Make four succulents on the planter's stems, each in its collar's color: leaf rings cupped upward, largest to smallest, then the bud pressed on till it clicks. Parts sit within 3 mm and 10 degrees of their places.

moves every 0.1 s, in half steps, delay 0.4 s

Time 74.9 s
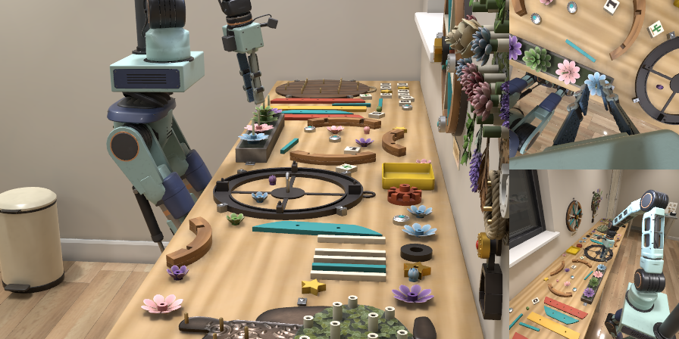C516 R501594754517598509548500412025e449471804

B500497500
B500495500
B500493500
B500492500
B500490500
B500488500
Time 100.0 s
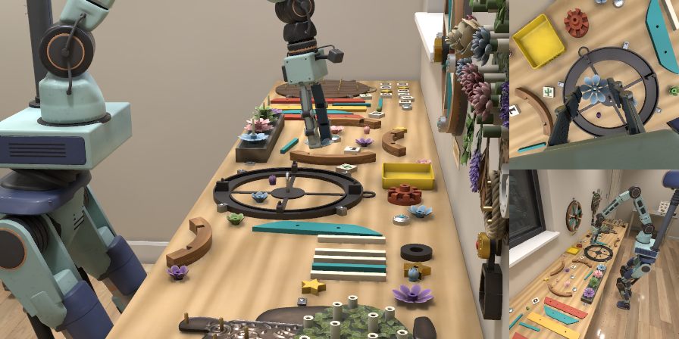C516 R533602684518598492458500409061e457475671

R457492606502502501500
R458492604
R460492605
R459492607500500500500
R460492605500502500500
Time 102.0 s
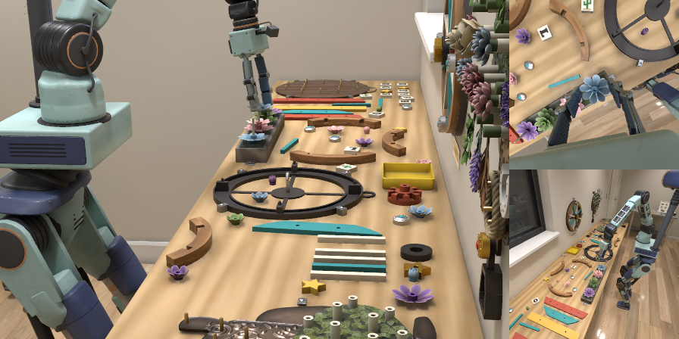C516 R502599753517598492456500410061e446479701

R501514498
R500514500
R500512500
R500508500
hold
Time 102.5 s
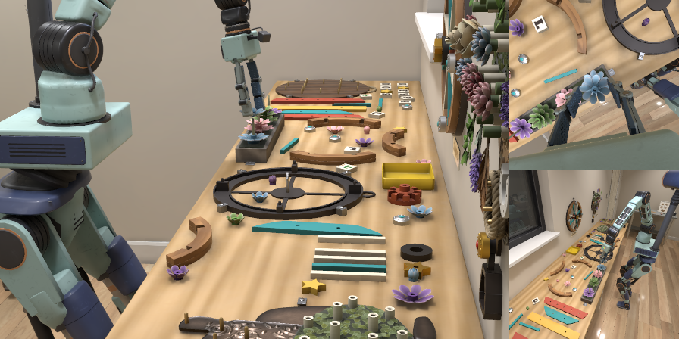C516 R499602754517598492456500410061e446480703

hold
hold
R500518500
R500538500
R499544502
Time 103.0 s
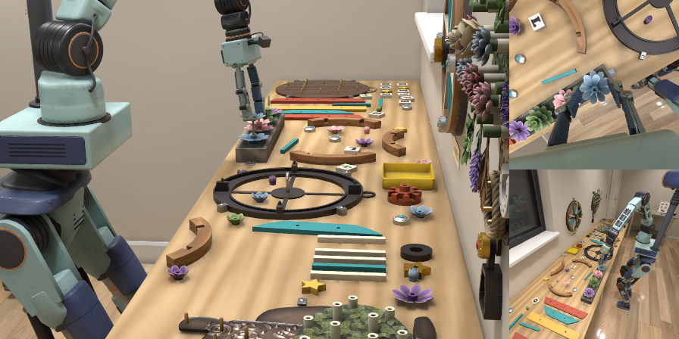C516 R499604754517598491456500410061e447481703

R499538502
R500522500
R500512500500502500511
hold
hold
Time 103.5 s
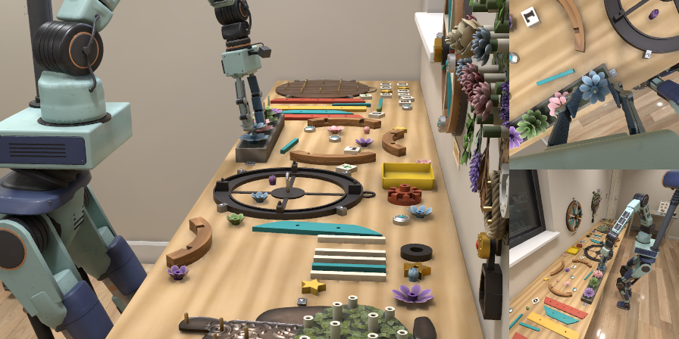C516 R499612754517598491456500410061e449485707

hold
hold
hold
R500476500
R502450497500498500488
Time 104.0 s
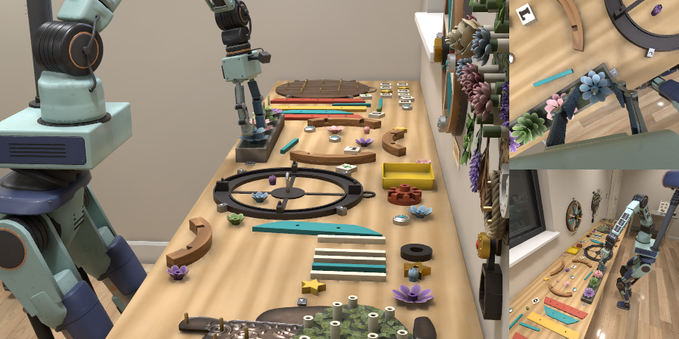C516 R499614754517598491455500410072e449485707

R513434482
R524434461
R541454438500496500500
R553482420500490500500e517480447
R558502411498488499500e524488451
R559506410499490497500
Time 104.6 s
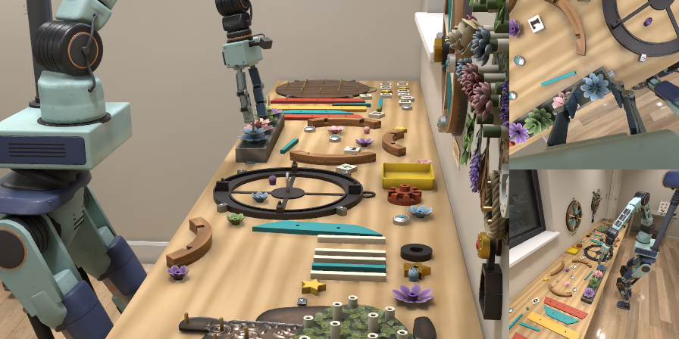C516 R502601750517598492456500410060e447479701

R554508414499490497500
R557510409498488499500
R557510413498488499500
R558510411498490499500
R557508413499490497500
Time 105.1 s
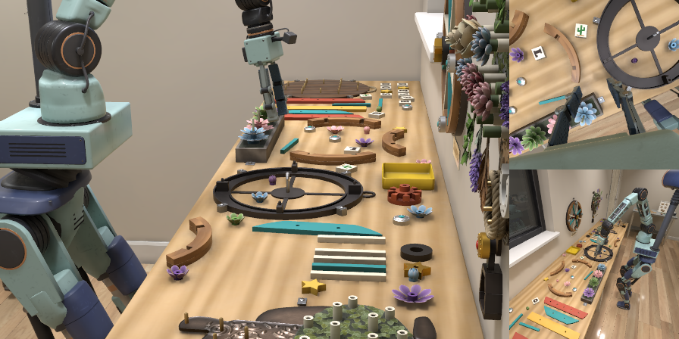C516 R517600727519598493465500406060e452476688

R557508413499488497500
R558508411499488497500
R558508411499490497500
R559508410499490497500
R558508411499488497500
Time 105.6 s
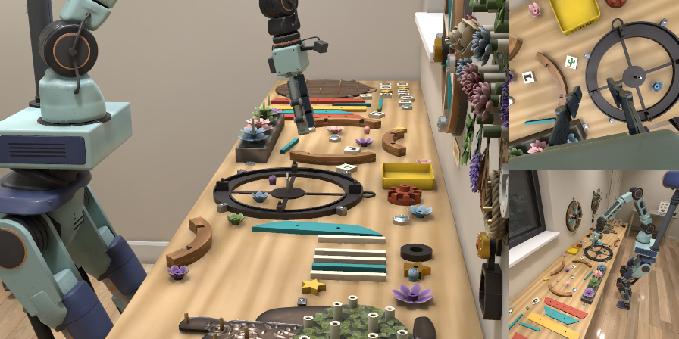C516 R533603703521598495476500403060e459477676

R556508410499488497500
R558508411499488497500
R557508413499490497500
R558510411499490497500
R557508413501490498500
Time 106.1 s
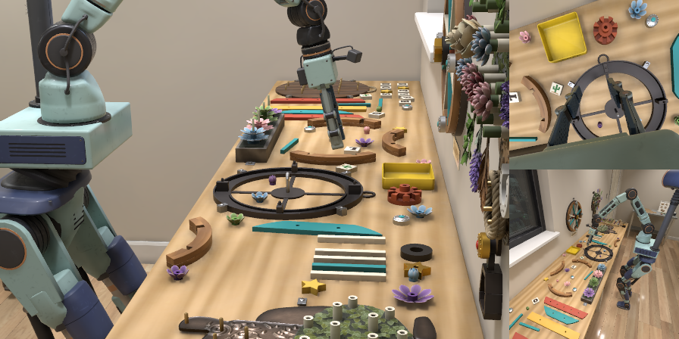C516 R549605678523597497486500401060e467481662

R557508413501488498500
R558512411499488497500
R560516412499490497500
R557530420499492497500
R553542434499494497500
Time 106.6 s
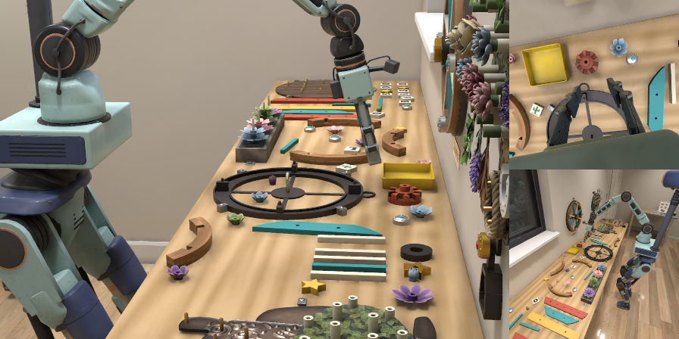C516 R566607652525597500498501400060e475490647

R542548456
R524542480
R510526495
hold
hold
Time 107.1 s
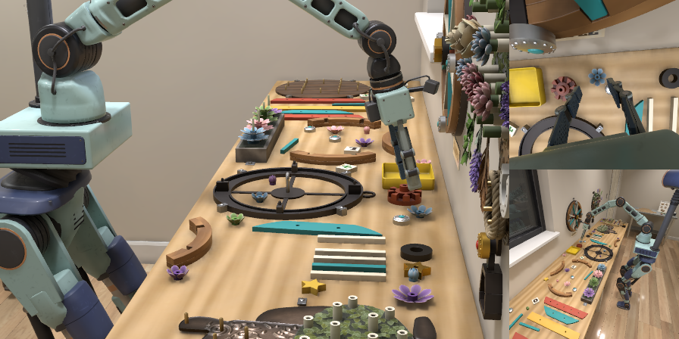C516 R580617635525597502504501400060e484507635

hold
R507518500500502500500
R512534500500506500500
R513542501
R511534502
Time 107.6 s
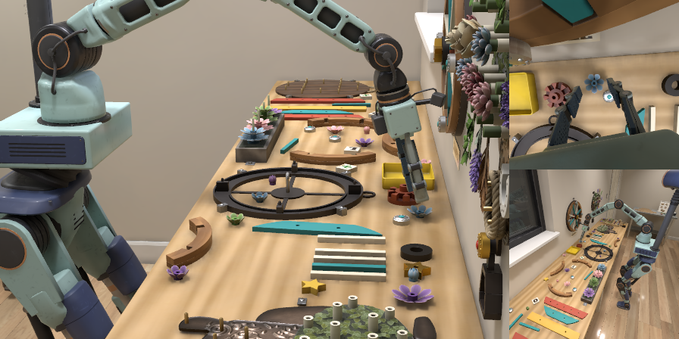C516 R580619635526597501504500400060e485509635

R506522499
R503510499
hold
R500502500
hold
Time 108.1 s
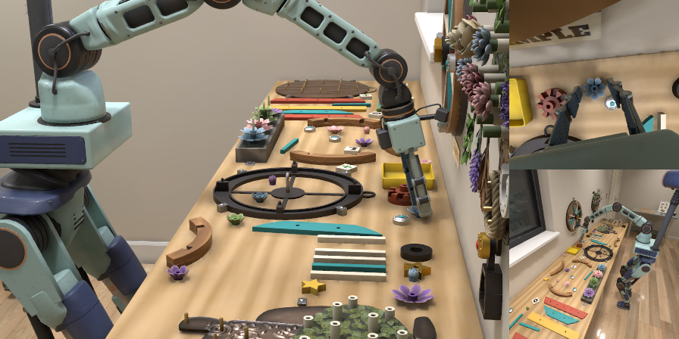C516 R583628635526597500501500400060e488516636

R500500500500500500487
hold
hold
hold
hold
hold
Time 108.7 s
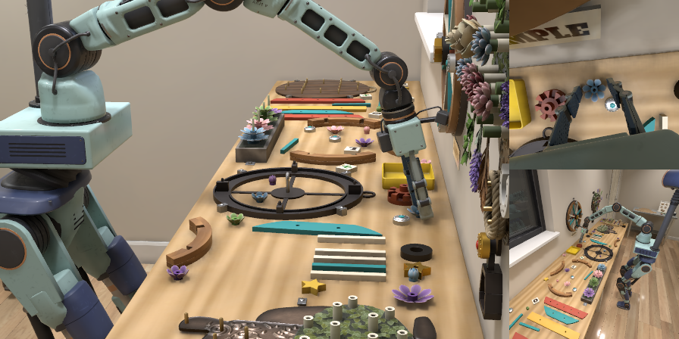C516 R583628635526597500501500400052e489517636

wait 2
R493476500e489482491
R485448502
R475420510
R462414526
R452428550
R444448571
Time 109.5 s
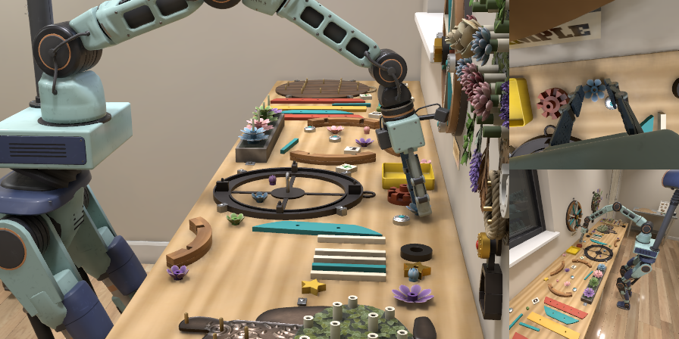C516 R582623635526597500501500400049e486512635

R442468589499502502500
R440482595
R442490593
R443490594502502501500
R442490596
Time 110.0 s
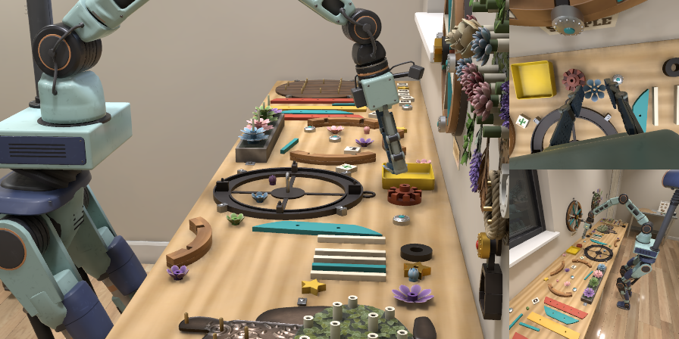C516 R569606650527596500500500400049e475492643

R442492596
R444492593499502502500
R443492591
R442492596
R443492594502502501500
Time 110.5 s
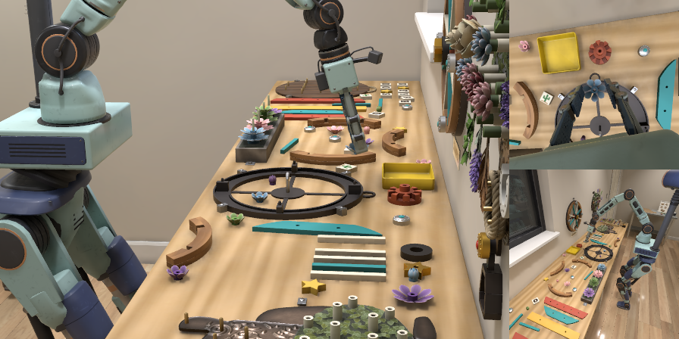C516 R553603676527596500499500400049e467481658

R443492594
R444490593
R443490594500502500500
R442490596
R443492594499502502500
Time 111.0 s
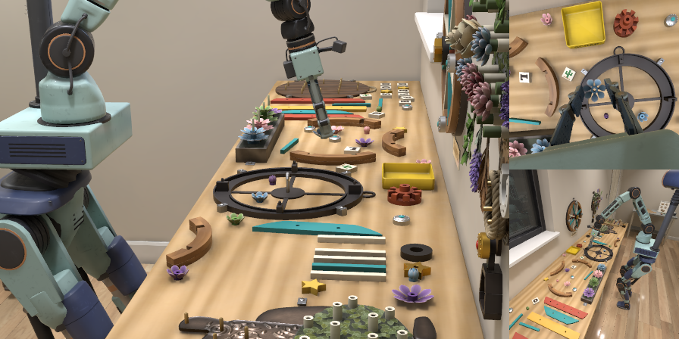C516 R537601701526596499497500400049e459476672

R444492593
R441492598
R442490596502502501500
R445492591e485504535
R449492586e488508535
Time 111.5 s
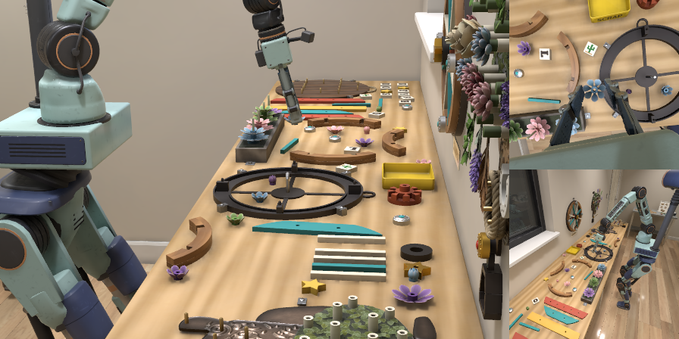C516 R521599726526597498495500400049e451474685

R458494571500500500500e488508530
R471496550e491506522
R485498524e495502511
Re499500502
R500500500
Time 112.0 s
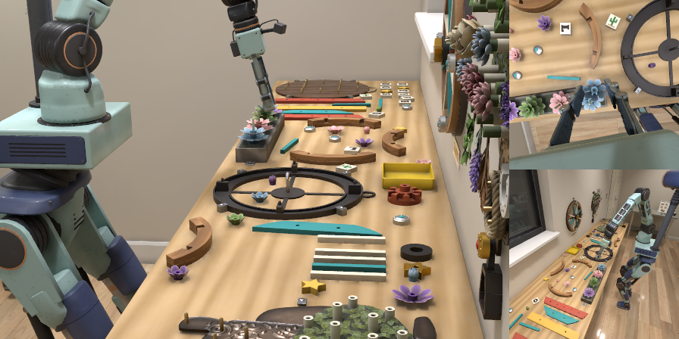C516 R506596751526597498494500400049e446476695

hold
R497502501
R478512501
R463520503
R472520504
R490518501
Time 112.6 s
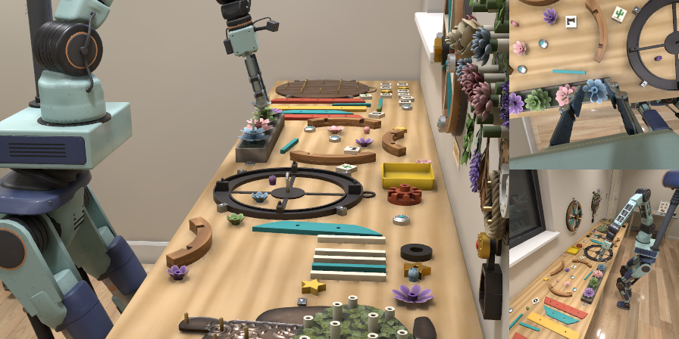C516 R505596753526597498494500400049e445476696

R500516500
R501514498
R498512499
R500512500
R500508500
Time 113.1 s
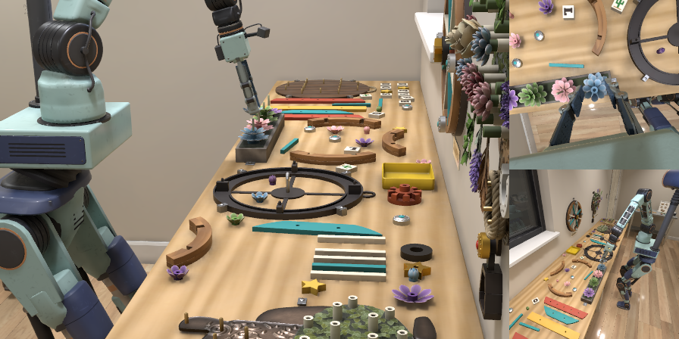C516 R499601754526597498494500400049e444477698

hold
hold
R500524500
R500544500
R500536500
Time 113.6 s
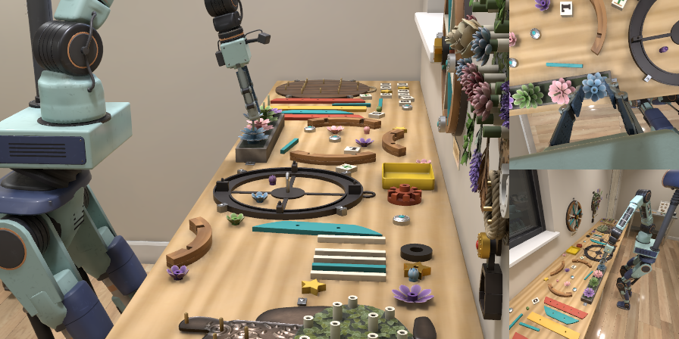C516 R499604753526597498494500400049e445478699

R500512500500500500511
R500502500
hold
hold
hold
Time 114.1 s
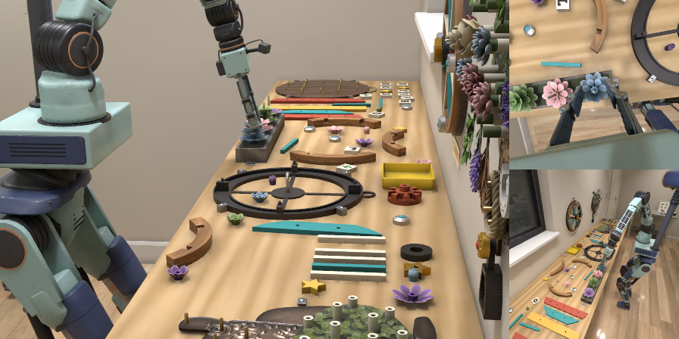C516 R499610753526597498494500400049e446480702

hold
R500474500
R499450497500502500484
R500434474
R501438449500502500500
R503464419501508506500
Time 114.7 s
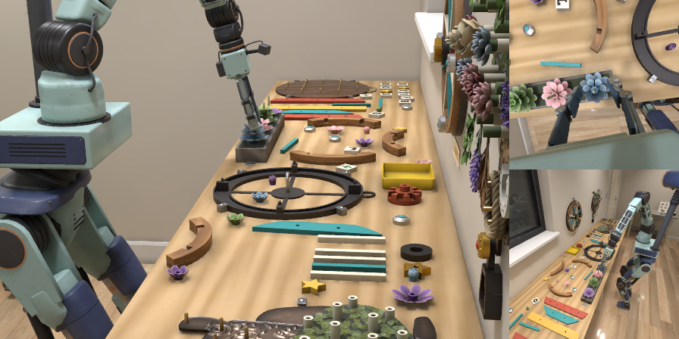C516 R499610753525597498494500400060e446479702

R503494401501512510500
R504514392500514512500
R503518393501516510500
R502518395501516510500
R503518393501514510500
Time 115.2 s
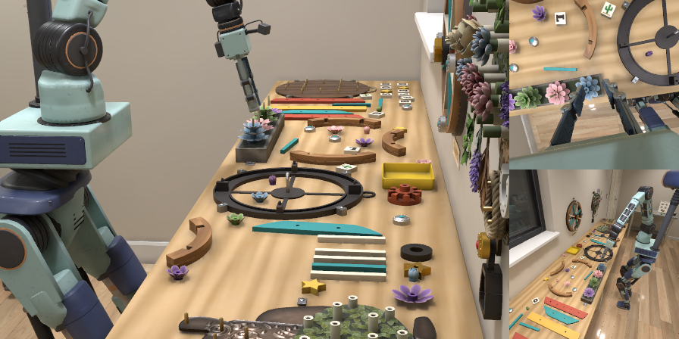C516 R500596740523597498489501401044e442471688

R504520392501514510500
R504518392503516511500
R504518392503516511500
R504520396501516510500
R503522393501516510500
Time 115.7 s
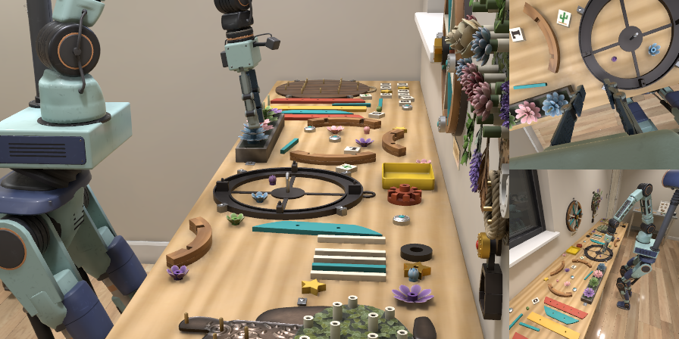C516 R501601711514599497476501403044e443468676

R503526393504514509500
R503536401503512507500
R504548415501510506500
R501556442500506504500e548528469
R501552468e542526482
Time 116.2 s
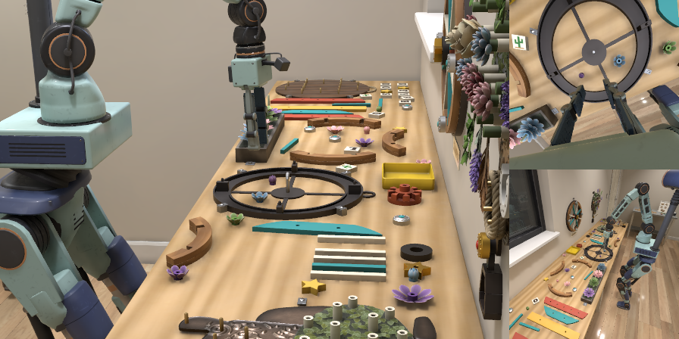C516 R502607682504600499462500408044e448468664

R500532488
hold
hold
hold
R501516498500504500500
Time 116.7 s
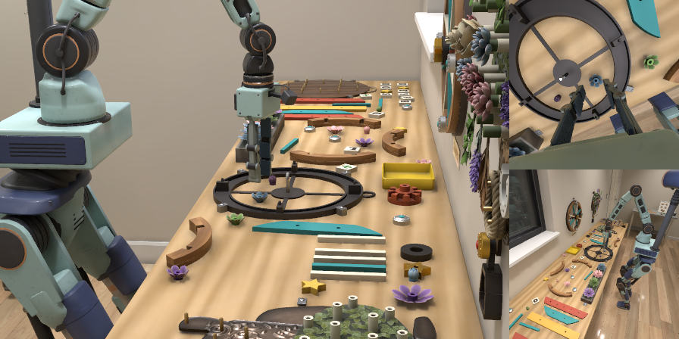C516 R503620665500600500456500410044e458474658

R503534495500508500500
R503540495
R503532499
R500522500
R500510500
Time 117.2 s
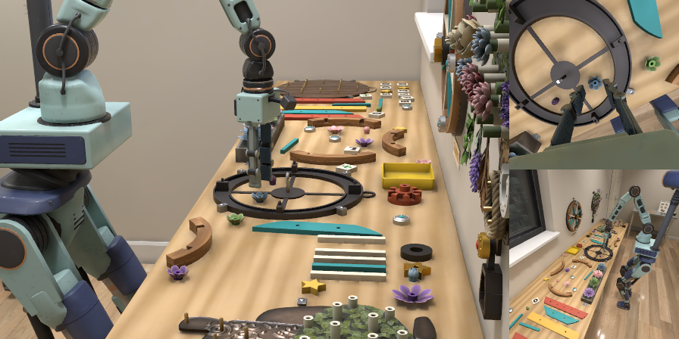C516 R503622665500600500455500411044e461476658

hold
R500500500
R500500500500500500488
hold
hold
